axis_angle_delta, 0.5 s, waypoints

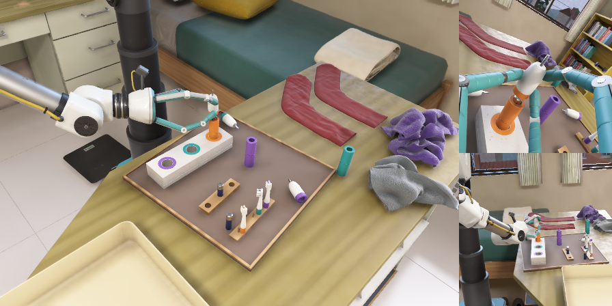R 386 -38 151, 50 86 -12, 86 -50 0, 26, tips 0 -25 199, 15 8 198, -15 7 198. Camera 961 -552 690, -52 53 -67, 69 73 4

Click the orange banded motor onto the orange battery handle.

position: 0.2 0.0 -0.5; rotation: -0.96 -0.27 -0.01 4.6; gripper: 1.0; thumb: 0.0 2.4 -0.7; index: -1.2 -1.8 -0.7; middle: 1.2 -1.8 -0.7
